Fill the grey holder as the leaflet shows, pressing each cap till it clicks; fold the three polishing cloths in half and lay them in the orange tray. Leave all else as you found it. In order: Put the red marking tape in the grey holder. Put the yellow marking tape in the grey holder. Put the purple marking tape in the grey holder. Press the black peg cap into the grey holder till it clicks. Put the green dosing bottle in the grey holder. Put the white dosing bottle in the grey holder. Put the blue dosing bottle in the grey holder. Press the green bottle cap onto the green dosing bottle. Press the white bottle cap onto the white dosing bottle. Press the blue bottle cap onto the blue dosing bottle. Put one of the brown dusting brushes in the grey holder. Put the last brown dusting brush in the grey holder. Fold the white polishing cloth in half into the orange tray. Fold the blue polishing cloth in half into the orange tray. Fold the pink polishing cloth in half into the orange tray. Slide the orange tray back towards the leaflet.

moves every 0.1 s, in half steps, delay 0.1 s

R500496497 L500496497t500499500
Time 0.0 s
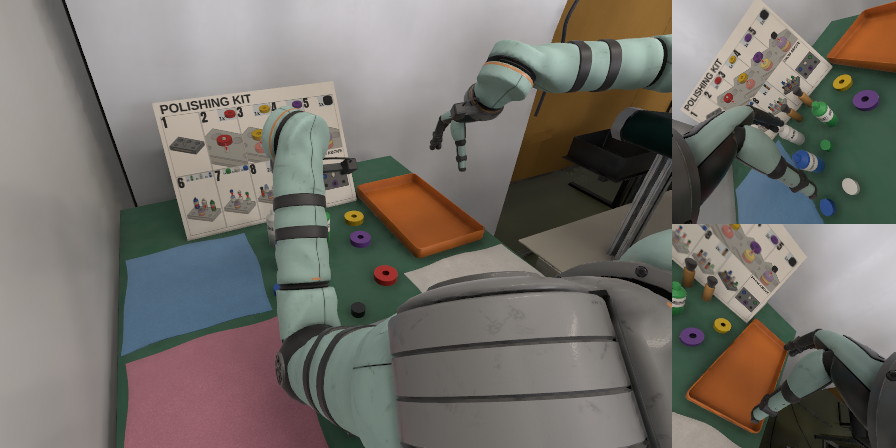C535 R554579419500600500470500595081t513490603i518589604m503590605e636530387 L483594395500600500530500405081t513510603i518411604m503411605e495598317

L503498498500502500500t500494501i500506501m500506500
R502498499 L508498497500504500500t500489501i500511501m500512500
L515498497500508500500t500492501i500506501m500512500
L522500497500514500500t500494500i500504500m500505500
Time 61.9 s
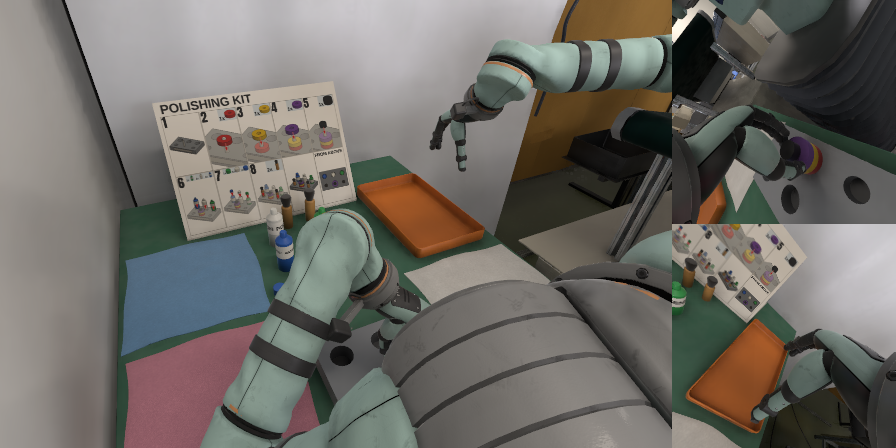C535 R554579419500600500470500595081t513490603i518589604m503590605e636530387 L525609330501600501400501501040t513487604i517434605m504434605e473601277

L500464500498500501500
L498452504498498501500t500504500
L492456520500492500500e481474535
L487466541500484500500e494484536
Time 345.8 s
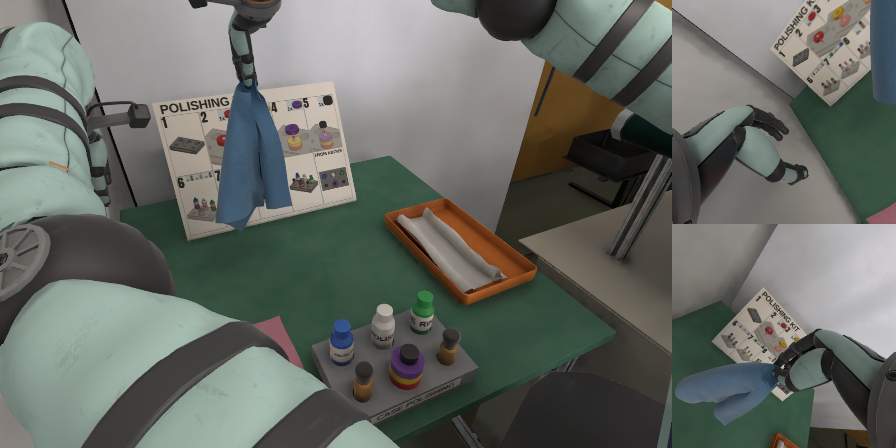C535 R467539399500600500462500593000t514537602i518549605m503543605e551507367 L420566365495600497547500412050t513492604i518429606m503430605e468535283

hold
hold
hold
hold
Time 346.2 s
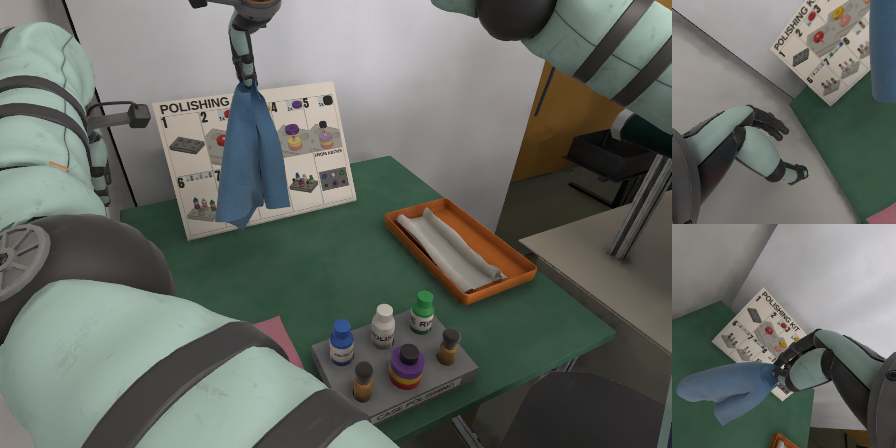C535 R467539399500600500462500593000t514537602i518549605m503543605e551507367 L420566365495600497547500412050t513492604i518429606m503430605e468535283

hold
hold
R504500499
R503502498
R505506497
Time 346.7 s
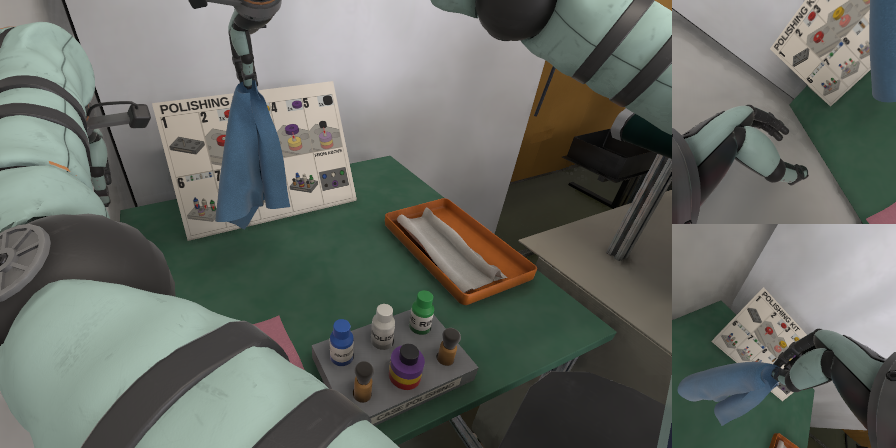C535 R467539399500600500462500593000t514537602i518549605m503543605e551507367 L420566365495600497547500412050t513492604i518429606m503430605e468535283

R505510497500502500500
R505512497
R503516498500502500500
R503522498500504500500
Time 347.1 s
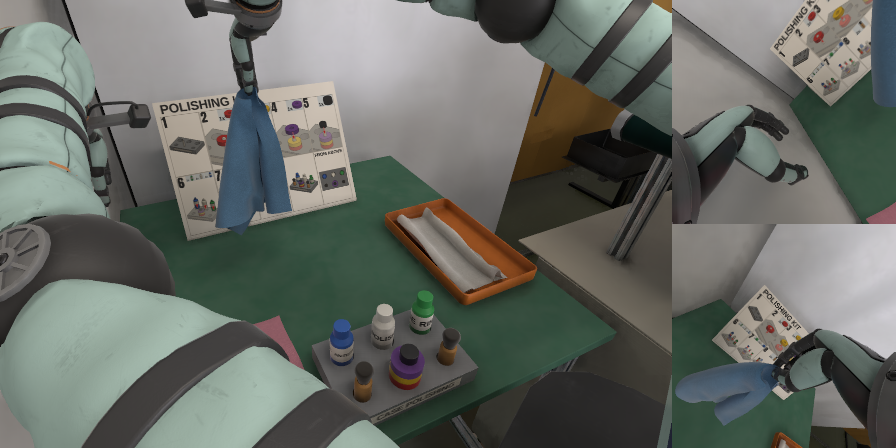C535 R467543399500600500463500593000t514537602i518549605m503543605e551508368 L420566365495600497547500412050t513492604i518429606m503430605e468535283

R505526497500504500500
R505528497500504500500
R505528494500504500500
R508526484500506500500
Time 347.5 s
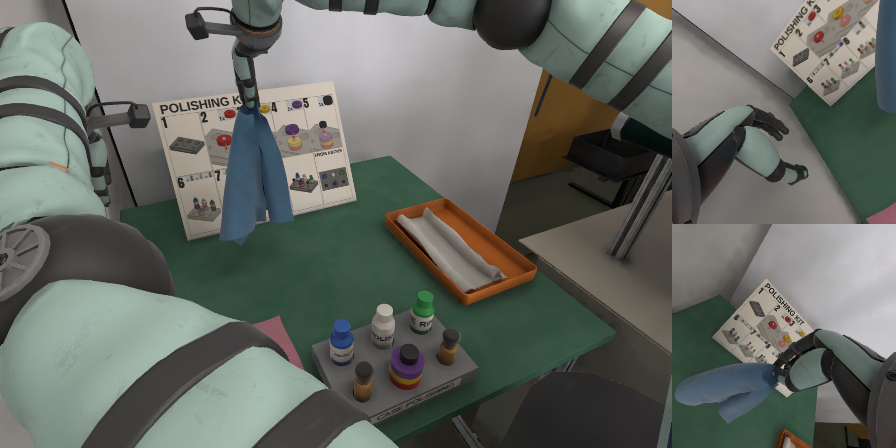C535 R467549398500600500466500594000t515537602i518549605m503543605e551510369 L420566365495600497547500412050t513492604i518429606m503430605e468535283

R511522478500508500500
R510518473500508500500
R511514470500506500500
R513514469500506500500
